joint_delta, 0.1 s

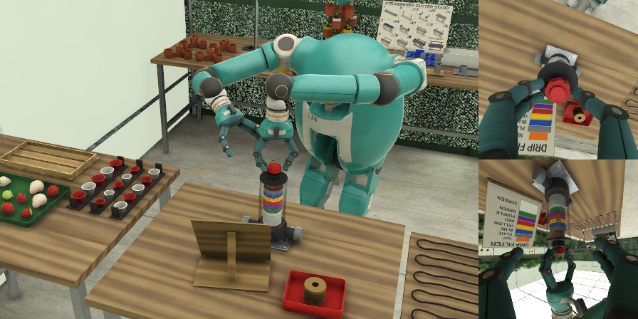R joints 65 53 -38 98 98 -53 -117, 547 -42 247, 27 81 -52, -95 31 -1, 109, tips 0 -64 146, 12 63 146, -12 62 146. L joints 108 35 -77 56 -80 95 166, 589 87 248, 1 0 -100, -53 85 -1, 43, tips 0 30 145, 12 -29 146, -12 -29 146. Torso joints 473. Base. Camera 1661 782 975, -69 -53 -49, -61 79 1

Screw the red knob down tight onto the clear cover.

R500500500500500500500501t500501500i500501500m500500500 L500500501499500501489493t500496500i500505500m500504500 B500500500
